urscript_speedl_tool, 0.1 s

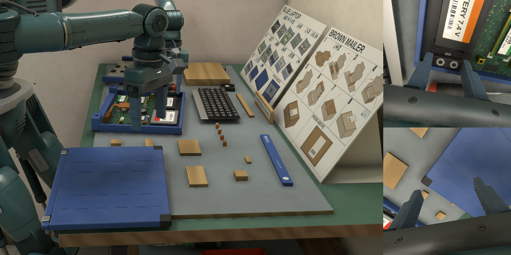R -78 382 996, 0 100 0, -52 0 -85, 78. L -53 459 1455, 0 100 0, -100 0 2, 43. Base. Camera 506, 1 37 93, 100 -3 0

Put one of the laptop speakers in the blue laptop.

speedl(in_tool([0.000, 0.000, 0.000, 0.00, 0.00, 0.00]), a=5) # right
rq_move(74) # right
speedl(in_tool([0.001, 0.000, 0.006, 0.00, 0.00, 0.00]), a=5) # left
rq_move(184) # left
set_base([0.000, 0.000, 0.00])
